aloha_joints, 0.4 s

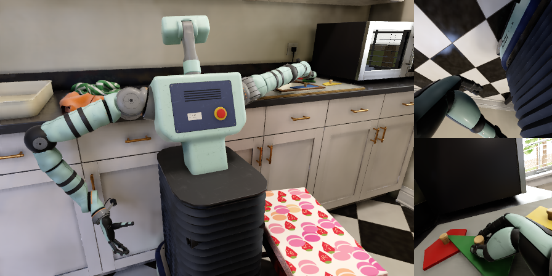R joints 83 98 -87 32 -101 26 -79, 535 -892 940, 82 -30 -49, -34 -94 0, 0, tips 16 31 105, 19 52 107, 5 31 89. L joints -5 78 -64 107 -99 55 -126, -40 306 522, -59 -81 -4, 37 -31 87, 81, tips 13 10 103, 18 -89 104, 3 -89 105. Torso joints 83. Base. Camera -840 304 1201, 87 -32 -37, -35 -94 0
[-0.092, 1.358, -1.120, 1.867, -1.727, 0.965, -2.198, 1.00, 0.013, 0.010, 0.103, 0.018, -0.089, 0.104, 0.003, -0.089, 0.105, 1.449, 1.710, -1.513, 0.554, -1.756, 0.455, -1.370, 0.00, 0.016, 0.031, 0.105, 0.019, 0.052, 0.107, 0.005, 0.031, 0.089, 0.083, 0.000, 0.000, 0.000]

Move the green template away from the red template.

[-0.092, 1.358, -1.120, 1.867, -1.727, 0.965, -2.198, 1.00, 0.013, 0.010, 0.103, 0.018, -0.089, 0.104, 0.003, -0.089, 0.105, 1.395, 1.745, -1.465, 0.605, -1.586, 0.390, -1.516, 0.00, 0.019, 0.039, 0.102, 0.018, 0.049, 0.106, 0.005, 0.031, 0.089, 0.083, 0.000, 0.000, 0.000]
